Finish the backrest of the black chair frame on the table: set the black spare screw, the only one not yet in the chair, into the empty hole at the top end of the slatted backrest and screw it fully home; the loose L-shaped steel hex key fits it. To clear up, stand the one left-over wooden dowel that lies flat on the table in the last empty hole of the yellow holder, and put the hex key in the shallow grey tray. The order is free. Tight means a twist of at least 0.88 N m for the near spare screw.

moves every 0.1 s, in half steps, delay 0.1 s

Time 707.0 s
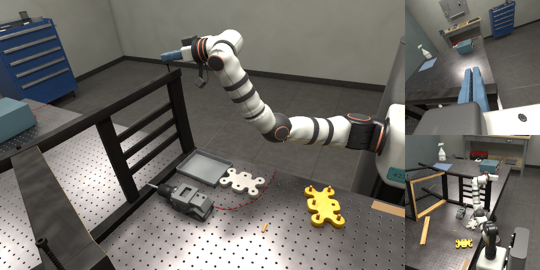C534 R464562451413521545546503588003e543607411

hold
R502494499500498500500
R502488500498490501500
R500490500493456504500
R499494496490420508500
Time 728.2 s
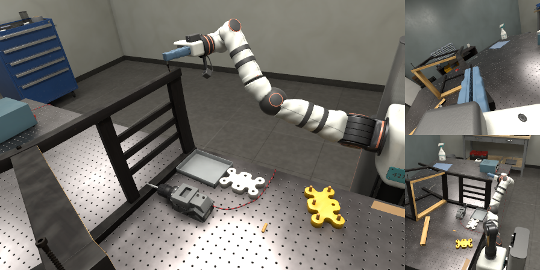C534 R465561449418500443444515582003e546599437

R499506496507506487500
R499506498509516488500
R498508500509530488500
R498508500507544489500
R498506500508552492500
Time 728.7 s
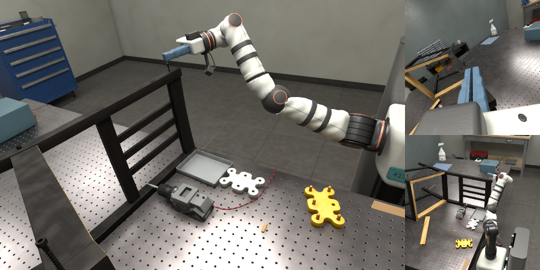C534 R464561449409512460461514591003e544602431

R498506500508556492500
R498506501508568492500
R497508503510582490500
R497508503510588490500
R499508504509584490500
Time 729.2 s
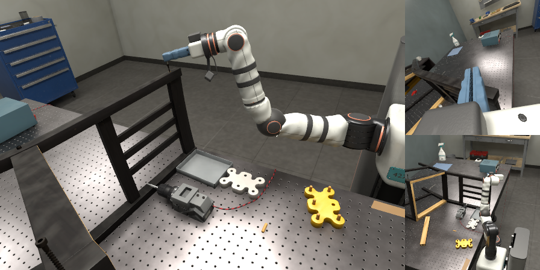C534 R464561450403519514515508598003e541610420

R499508504508572492500
R501508502506560491500
R501508502506554493500
R500506500505534495500
R500506498500510498500
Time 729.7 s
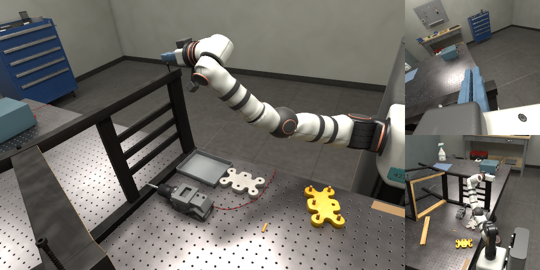C534 R465561451431521570571499570003e546599408

R500506498498488501500
R500506498496474501500
R501506496496468501500
R501506496497468503500
R501504496498472501500
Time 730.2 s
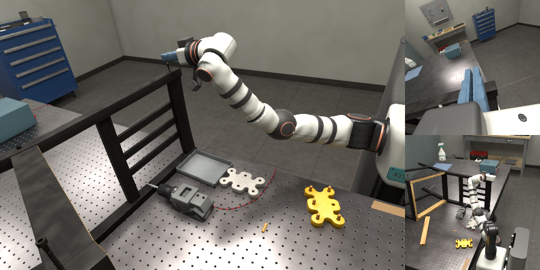C534 R464561451420521557558502581003e543606409

R501504496498478500500
R501504496498488500500
hold
hold
R501496496499498498500
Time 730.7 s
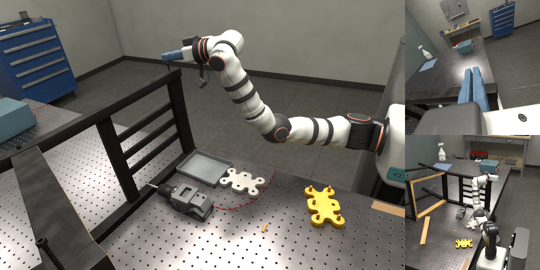C534 R464561450413520545547504588003e543608411

R500490498498488500500
R500492498493456504500
R501494494488422507500
R503494497489406512500
R507494497491406514500
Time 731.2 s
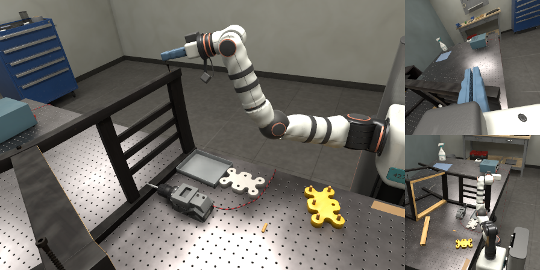C534 R464560450403520515517509598003e542607418

R509494496490424516500
R511494496488448518500
R507496496488462518500
R504500499488466518500
R505500503488468516500
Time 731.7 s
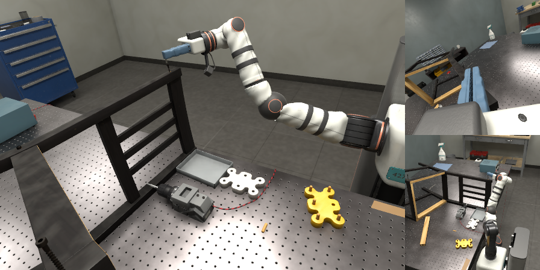C534 R465559449412504453454515587003e545601434

R506500501491472514500
R507502497494486509500
R505504497500500502500
R503504495
hold
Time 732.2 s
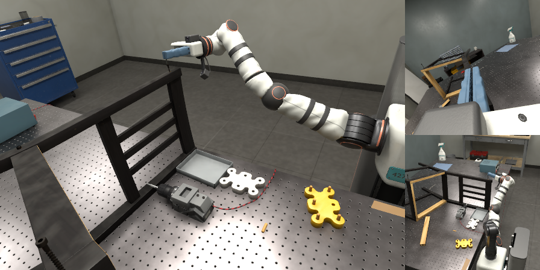C534 R465560450422492438437515576003e548597439

hold
hold
R500504498500502500500
R503504497500504500500
R505504497500506500500
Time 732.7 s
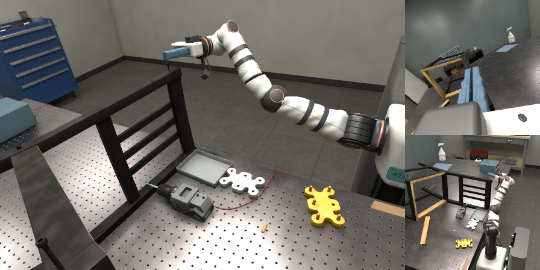C534 R465560450421492439438515577003e546602439

R505504497502506499500
R504504499503504497500
R504504499503504495500
R502504499506504493500
R503504497506502493500
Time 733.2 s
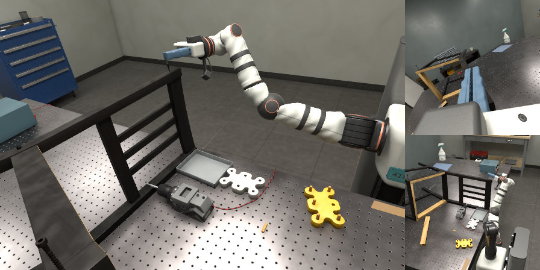C534 R465561450418495443443515580003e545604438

R503502497
R503500497502502499500
hold
hold
R500504498501500494500
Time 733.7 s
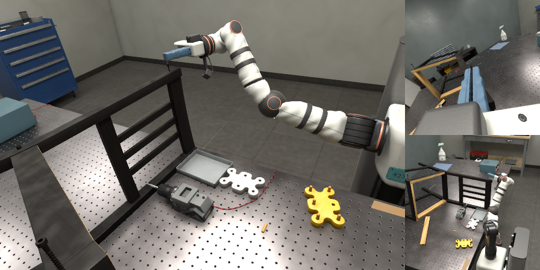C534 R465561450417498444444515582003e546602437

R499506496507502489500
R499506496509504490500
R499506496509506490500
R499506498507516487500
R498506500507528487500
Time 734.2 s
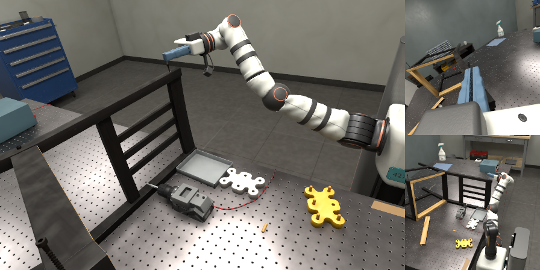C534 R465561449415507447449515585003e547595434

R498508500509542490500
R498506500508552492500
R498506500508558492500
R498506501508568492500
R498508501509582490500
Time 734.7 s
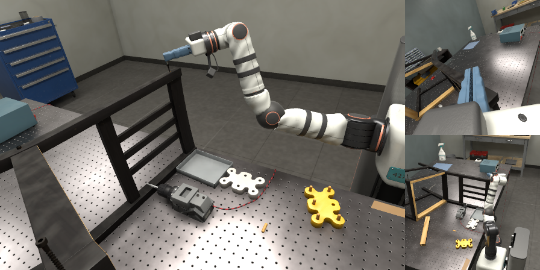C534 R464561450402516490492511599003e541610425

R497508503510588490500
R499508504510584490500
R500508502509572490500
R500508502506560491500
R501508502504552493500
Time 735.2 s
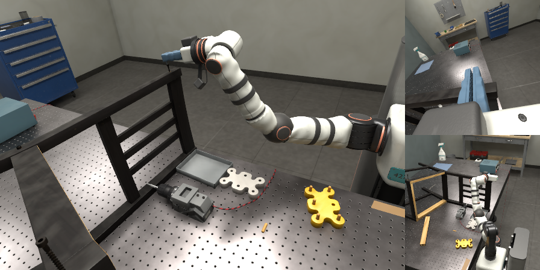C534 R464561451419521554556502583003e543606409

R500506500503534495500
R500506498
R500506498498490500500
R500506498495472503500
R501506496495466503500
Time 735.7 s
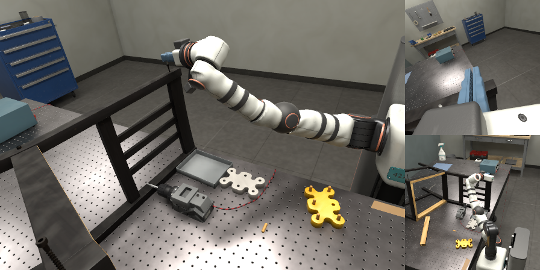C534 R465561451429521568569500572003e545602408

R501506496496468501500
R501504496498474501500
R501504496498478500500
R501504496498486500500
hold
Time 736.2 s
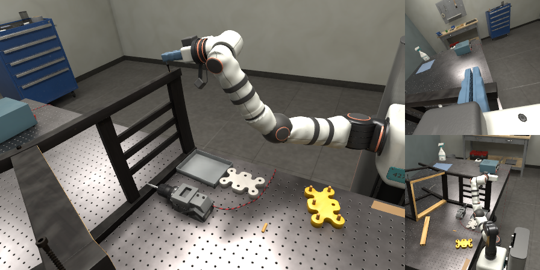C534 R464561450413520545547503588003e543608411

hold
R501496496499498498500
R500490498499490498500
R500490498493456503500
R501494496490422510500
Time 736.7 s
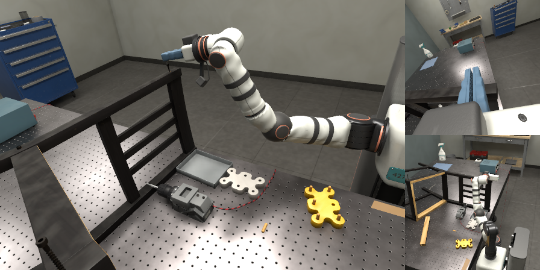C534 R464561450412522542543504590003e543606411

R503494497489408514500
R507494497489406514500
R509494496490422518500
R511494496489444522500
R509496498487460520500
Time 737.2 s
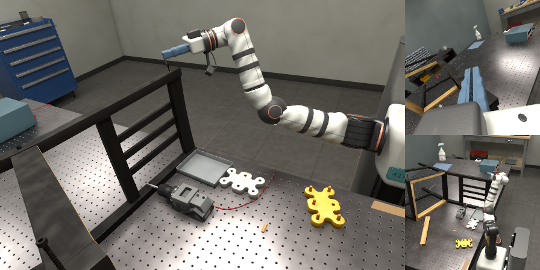C534 R464560450408509462463514592003e544602432

R506498499486464517500
R506500501486464517500
R506502501491476514500
R506504499496494507500
R503504495
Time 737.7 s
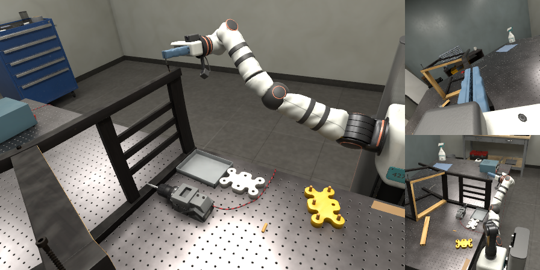C534 R465559450423491437437516576003e548597440

R504502493
hold
hold
hold
R500504498500502500500
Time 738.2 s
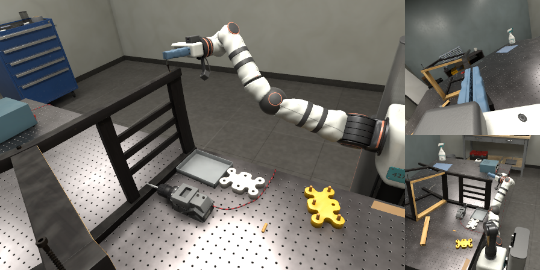C534 R465560450422490438437515576003e547601440

R502504499500506498500
R504504499502506499500
R504502499502504499500
R504502499503504497500
R504504499503506497500
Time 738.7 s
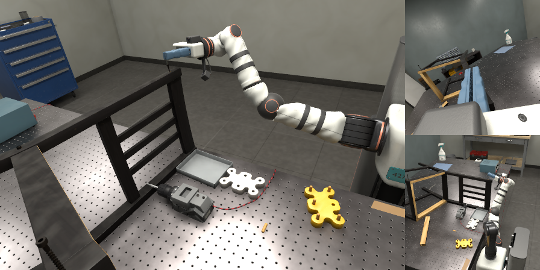C534 R466560450420491441440515579003e545606440

R503504497505504495500
R503502497506502493500
R503500497503502495500
hold
hold
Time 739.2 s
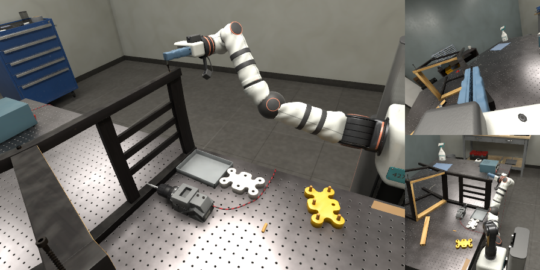C534 R465561450418497443444515581003e545603438

R499504498503502495500
R499506496509502490500
R499506496509502488500
R499506496509506488500
R499506498509518488500
